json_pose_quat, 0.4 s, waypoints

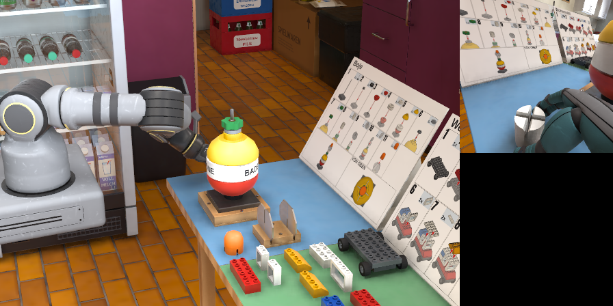R 543 135 21, 57 30 -76, 47 -88 1, 52, tips 12 7 104, 18 72 105, 4 71 105. Base. Camera -53 -1454 805, 32 86 -40, 94 -35 -1
{"arm": {"position": [0.543, 0.135, 0.021], "rotation": [0.080, -0.912, -0.226, -0.334], "gripper": 0.052, "thumb": [0.012, 0.007, 0.104], "index": [0.018, 0.072, 0.105], "middle": [0.004, 0.071, 0.105]}, "base": [0.000, 0.000, 0.000]}

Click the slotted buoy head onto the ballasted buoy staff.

{"arm": {"rotation": [0.082, -0.913, -0.226, -0.331], "gripper": 0.039, "thumb": [0.012, 0.014, 0.104], "index": [0.018, 0.065, 0.105], "middle": [0.004, 0.064, 0.105]}}
